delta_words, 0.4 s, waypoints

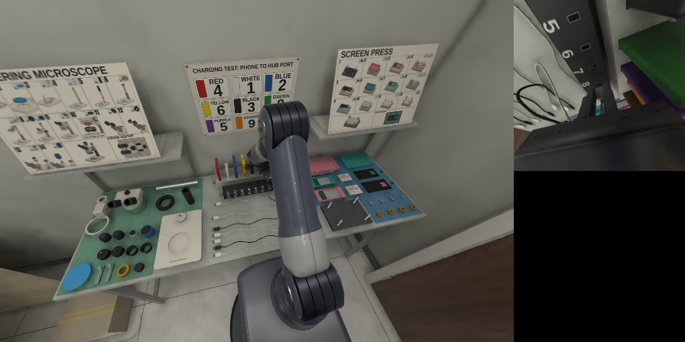R 86 681 570, 37 90 22, -22 -14 97, 15. Base. Head -12 48. Camera 762, 0 74 67, 100 0 0

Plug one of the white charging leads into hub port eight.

R right 1 down 1 near 2 tipaway 0 close 15 B500500500 E500500
